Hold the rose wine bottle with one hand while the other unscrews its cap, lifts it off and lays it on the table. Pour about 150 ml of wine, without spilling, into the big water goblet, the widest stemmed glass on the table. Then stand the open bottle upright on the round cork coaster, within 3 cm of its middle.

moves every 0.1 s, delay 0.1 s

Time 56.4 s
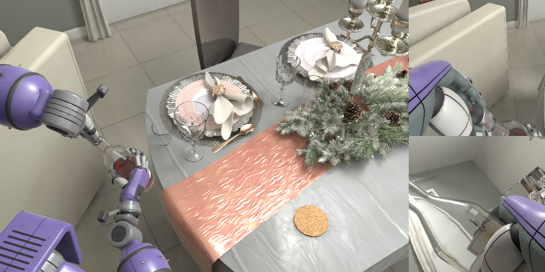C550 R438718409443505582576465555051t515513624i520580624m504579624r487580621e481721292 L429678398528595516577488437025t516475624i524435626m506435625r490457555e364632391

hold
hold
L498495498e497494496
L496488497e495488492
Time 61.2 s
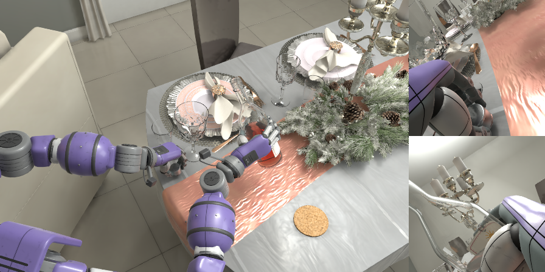C550 R533703428518513598589457489051t516513624i521580624m504578624r487580621e490711311 L474748422514598513429519432025t515474624i524435626m505434625r490457555e374696398

L500505499e500507497
L499505499e499509497
Rt502537493 L499504500e499508498
L499504501e500504499
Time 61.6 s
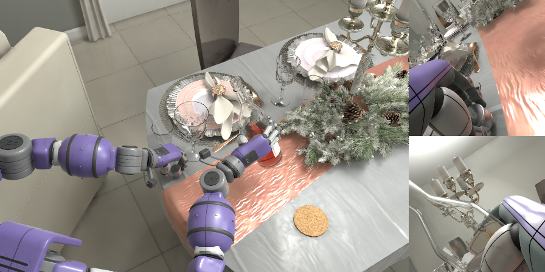C550 R533703428518513598589457489051t516513624i521580624m504578624r487580621e490711311 L474750422514598513429519432025t515474624i524435626m505434625r490457555e374698397

L499505500
L500504499
L499505499
L499499500
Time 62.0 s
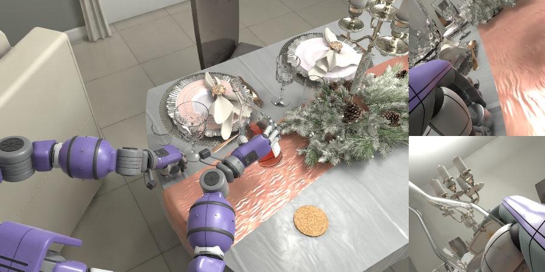C550 R533703428518513598589457489052t515512624i521580624m504578624r487580621e490711311 L474752422514598513429519432024t515474624i524435626m505434625r490457555e374700397

L499499500
hold
L500500499
hold
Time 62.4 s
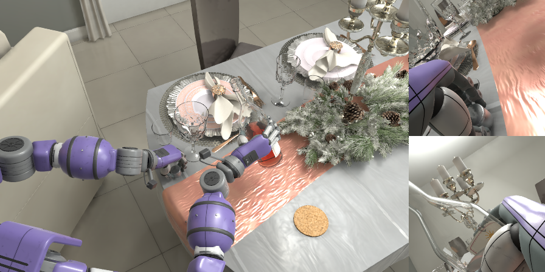C550 R533703428518513598589457489052t515512624i521580624m504578624r487580621e490711311 L474752422514598513429519432024t515474624i524435626m505434626r490457555e374700397

hold
R499499500498500498500 Lt503481495i498511497m500509497
R499499500498500497500 Lt501493499i499504499m500503499
R499500499497500495500 Lt500501500i500499500m500499500
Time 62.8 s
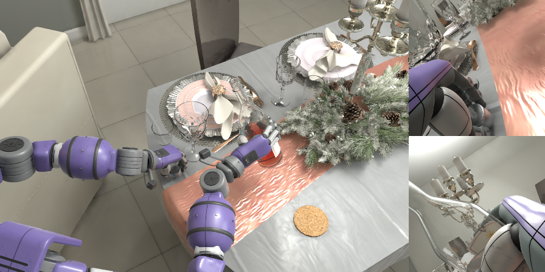C550 R533703428518513597589456490052t515512624i521580624m504578624r487580621e490711311 L474752422514598513429519432025t515474624i524435626m505434626r490457555e374700397

R498501499497500494500 Lt500501500i500499500m500499500
R498503500496500492500 L499499499t500501500i500498500m500498500
R498504501495500491500 Lt500502500i500498500m500498500
R498504500495500490500 Lt500505500i500494500m500495500r500501502
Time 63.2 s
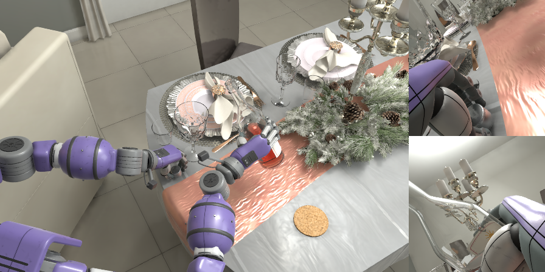C550 R533704428519515597585449491052t515512624i521580624m504578624r487580621e490711311 L474752422514598513429519432029t514476625i524432626m505432626r490457555e374700397

R498503500495500490500 L500499500t500510499i500490499m500490499r500501505
R498503500495500491500 Lt501513499i500488499m500489499r500503506
R498503500495500490500 L499498500t501512500m501492500r500502506
R498503500495500490500 L499495499t501508500r500501505
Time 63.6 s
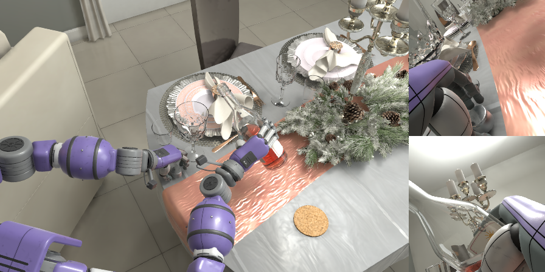C550 R532706428521518596579439494052t515512624i521580625m504578624r487580621e489712311 L474752422514598513429519432044t514483624i524424625m506424625r490458559e374700397

R498503500495500490500 L499492498t500503500i499499500r500500504
R498502500495500490500 L499487496t500497500
R498503500494500490500 L498483494
R498502500494500490500 L495483491
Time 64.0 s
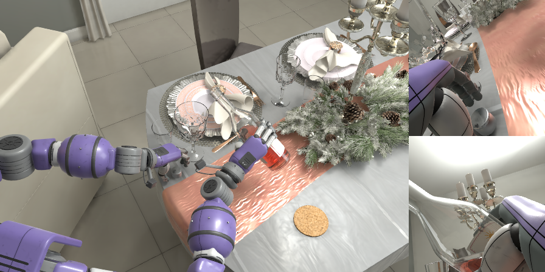C550 R532709429524521595569427499052t516512624i521579625m504578624r487580621e489713311 L474749421514598513429519432058t515491624i524418625m506418626r490460566e374699398

R498500499495500490500 L490484489
R498499499495500490500 L482481484
R499499500495500490500 L477476479e480489516
R499498500495500490500 L474470481501500500500
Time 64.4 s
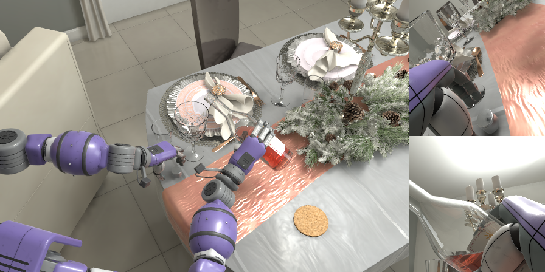C550 R531710429527524593559419504052t516512624i521579625m504578624r487580621e489712311 L470742417514598513429519432055t515489624i523418625m506418626r490460566e370696401

R499497499495500490500t500538492m500493498 L473466486502499499500
R499496499495500490500 L472461494502499498500e478483515
R500495499495500489500 L471457499503499497500e476474516
R500495500495500490500 L471457502503499497500e477467514
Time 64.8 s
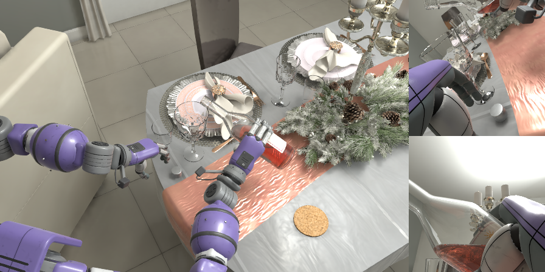C550 R531710429530526592547412509051t516512624i521579625m504578624r487580621e490711311 L459728411516597516430522432055t515489624i523418625m506418626r490460566e361691408

R499496499495500490500 L471456502503498497500e476468512
R499496499495500491500 L471456502503498497500e477474509
R499496499495500492500 L472457502503498497500e475478508
R500495500496500493500 L475461503503499498500
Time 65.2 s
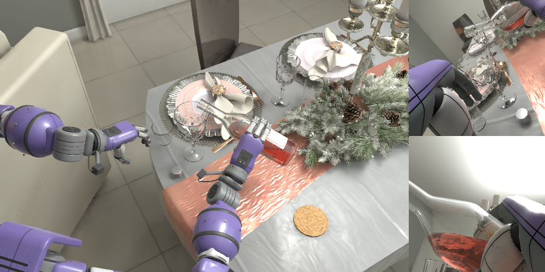C550 R531709429534527590535407514052t516512624i521579625m504578624r487579621e490710310 L448710412520596521433529432055t515489624i523418625m506418626r490460566e351679413

R499496499497500494500 L480469502502499498500
R500497499498500496500 L484476502502499499500
R500497499498500497500t499538492 L489484500501499499500
L494491500
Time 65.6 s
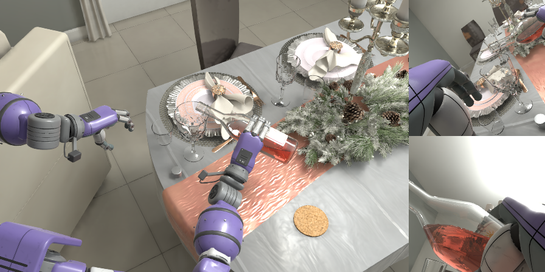C550 R531709429536527589528406517052t516512624i521579625m504578624r487579621e491709310 L440698413523594524435533432055t515489624i523418625m506418626r490460566e343673415

L497496500
L499499500
hold
hold
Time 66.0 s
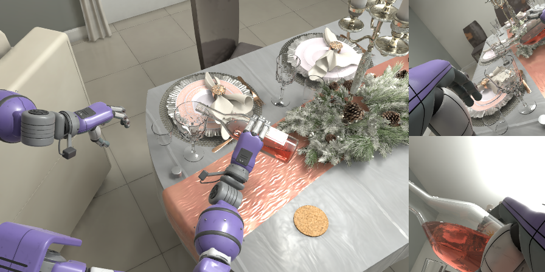C550 R531709429536527589527405518052t516512624i521579625m504578624r487580621e491708310 L438695414523594525435534432055t515489624i523418625m506418626r490460566e342672415

hold
hold
hold
hold
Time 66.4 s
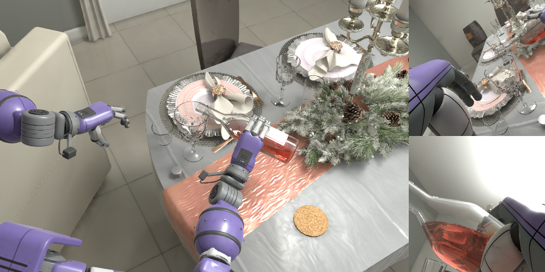C550 R531709429536527589527405518052t516512624i521579625m504578624r487580621e491708310 L438695414523594525435534432055t515489624i523418625m506418626r490460566e342672415

R500494499497500495500
R500489499495500490500
R501485499494500488500
R500485499494500489500t503544488i500474495m501487498r501494500
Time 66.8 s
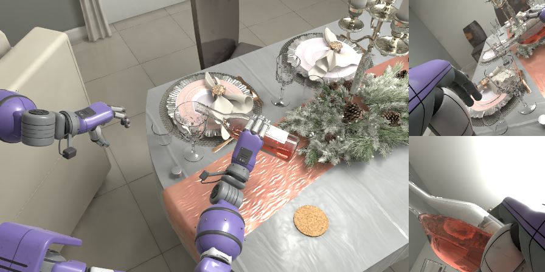C550 R532707429538527588521404520052t516512624i521579625m504578624r487580621e491707310 L438695414523594525435534432055t515489624i523418625m506418626r490460566e342672415

R500485499495500490500
R499486499496500492500
R499490499497500494500i500473494m500487496
R500493499498500496500
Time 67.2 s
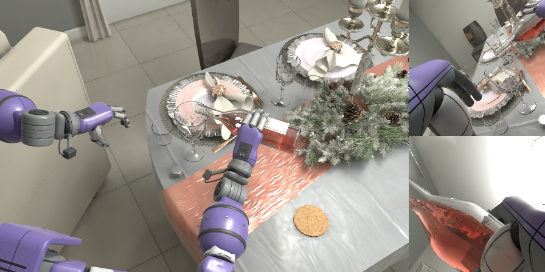C550 R532702428542528587508404526051t517512624i521579624m504577625r487579621e493704309 L438695414523594525435534432055t515489624i523418625m506418626r490460566e342672415

hold
R500497500
hold
hold
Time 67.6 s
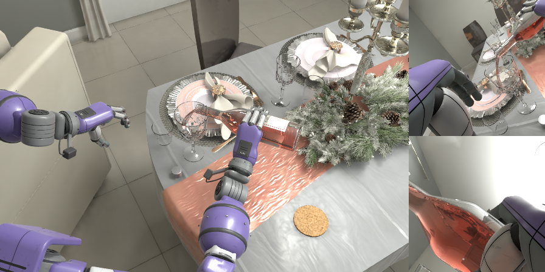C550 R532701428542527586505404528050t517512623i521578624m504577625r487579621e493703309 L438695414523594525435534432055t515489624i523418625m506418626r490460566e342672415

hold
hold
hold
hold
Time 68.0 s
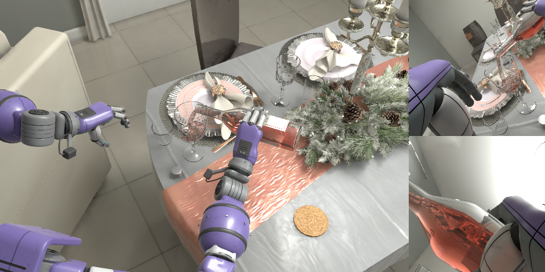C550 R532701429542527586505404527050t517512623i521578624m504577625r487579621e493703309 L438695414523594525435534432055t515489624i523418625m506418626r490460566e342672415

hold
hold
hold
hold
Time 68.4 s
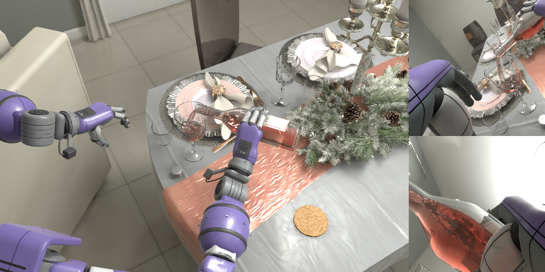C550 R532701429542527586505404528050t517512623i521578624m504577625r487579621e493703309 L438695414523594525435534432055t515489624i523418625m506418626r490460566e342672415

hold
hold
hold
hold
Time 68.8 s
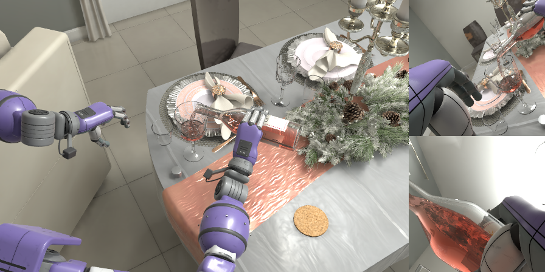C550 R532701429542527586505404528050t517512623i521578624m504577625r487579621e493703309 L438695414523594525435534432055t515489624i523418625m506418626r490460566e342672415

hold
hold
hold
hold
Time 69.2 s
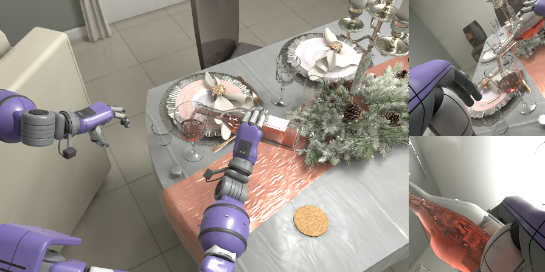C550 R532701429542527586505404528050t517512623i521578624m504577625r487579621e493703309 L438695414523594525435534432055t515489624i523418625m506418626r490460566e342672415

hold
hold
hold
hold
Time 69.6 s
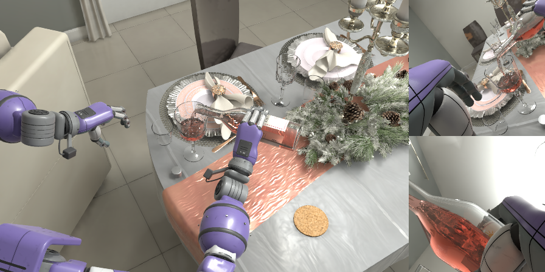C550 R532701429542527586505404528050t517512623i521578624m504577625r487579621e493703309 L438695414523594525435534432055t515489624i523418625m506418626r490460566e342672415

hold
hold
hold
hold
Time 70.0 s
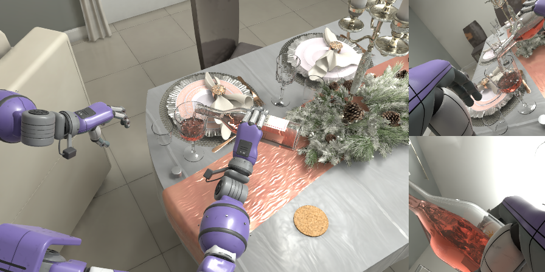C550 R532701429542527586505404528050t517512623i521578624m504577625r487579621e493703309 L438695414523594525435534432055t515489624i523418625m506418626r490460566e342672415

R500499499500500501500
R499506499502500505500
R499514499504500510500
R499518500505500514500
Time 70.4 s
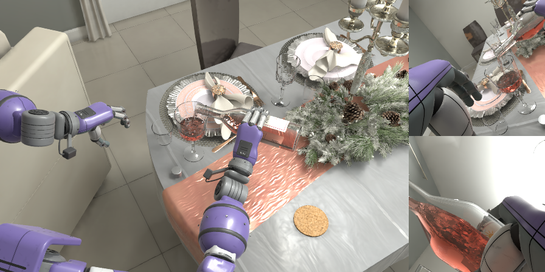C550 R532701428542527587508404526050t517512623i521578624m504577625r487579621e493704309 L438695414523594525435534432055t515489624i523418625m506418626r490460566e342672415

R499515500507500517500e496511505
R499512500507500517500e496510504
R499509499507500517500e496509503
R501505499507500517500e497507502
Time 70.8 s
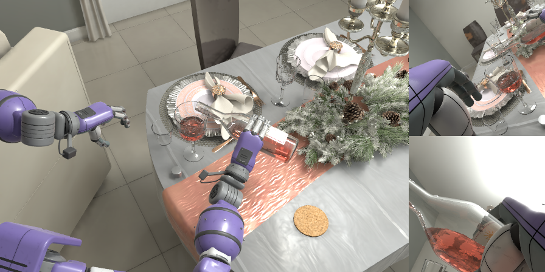C550 R531709429535527590529406517050t517512623i521578624m504577625r487579621e491709310 L438695414523594525435534432055t515489624i523418625m506418626r490460566e342671415

R501501499507500517500e498505502
R502499498506500517500
R502499497506500516500
R506497494507501516500
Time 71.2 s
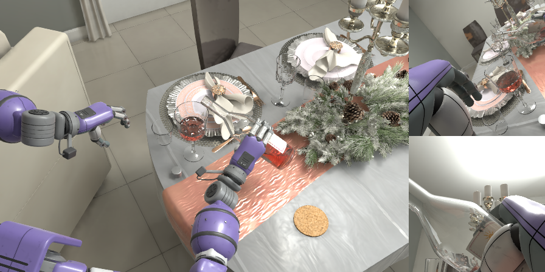C550 R532710429529525592552415507050t517512623i521578624m504577625r487579621e489712311 L438695414523594525435534432055t515489624i523418625m506418626r490460566e342671415

R509498491507502516500
R514496486508503515500
R517496483508504515500
R521495480508504515500
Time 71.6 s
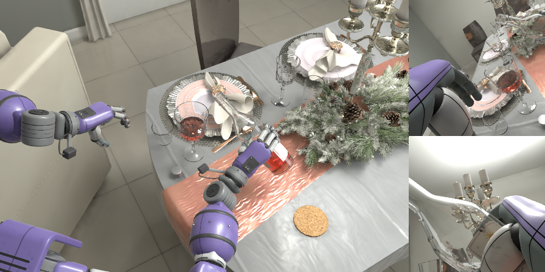C550 R535710425526520595571429496050t517512623i521578624m504577625r487579621e489713309 L438695414523594525435534432055t515489624i523418625m506418626r490460566e342671415

R522495479507504515500e504490489
R522496478507505515500e505488489
R522496478508505515500e505488489
R523498477508505515500e504489489
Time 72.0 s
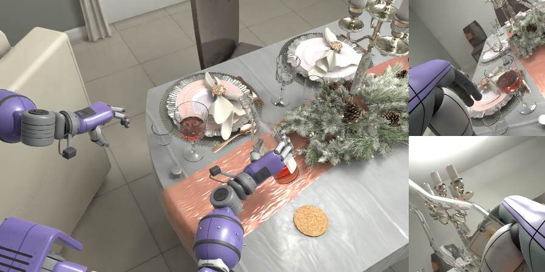C550 R544708417527515595584448484050t516512623i521578624m504577625r487579621e490710305 L438695414523594525435534432055t515489624i523418625m506418626r490460566e342671415

R526498475508506514500t503544487m500486496e503489489
R529501471508507513500e502490488
R533504468508509513500e501492489
R535507466508509512500e501495491
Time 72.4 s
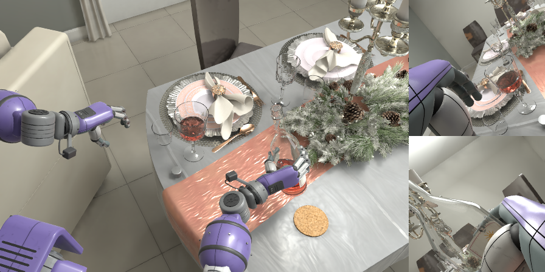C550 R555709406533508594591470471050t516513623i521578624m504577625r487580621e491706300 L438695414523594525435534432055t515489624i523418625m506418626r490460566e342671415

R534507466508509511500e500497492
R532512468508509510500e499500495
R527513473506508508500t506543488
R519516481503505506500
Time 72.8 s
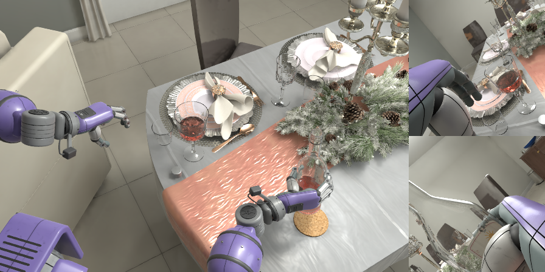C550 R569712392543503590590489457050t515513623i521578624m504577625r487580621e491705297 L438694414523594525435534432055t515489624i523418625m506418626r490460566e342671415

R512516488502503503500
R506514493
R503510497
R501504498499500501500
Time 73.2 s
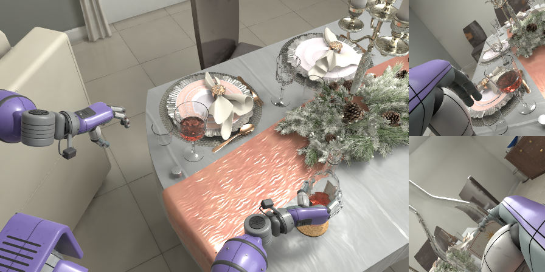C550 R576720386548501588588496453050t516513623i521578624m504577625r487580621e489709297 L438695414523594525435534432055t515489624i523418625m506418626r490460566e342671415

hold
hold
hold
R500498500
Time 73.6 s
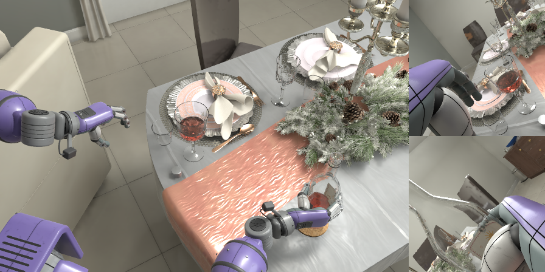C550 R576721386547502588588496453050t516513623i521578624m504577625r487580621e489710298 L438695414523594525435534432055t515489624i523418625m506418626r490460566e342671415

hold
hold
hold
R499498500500500501500t506543488
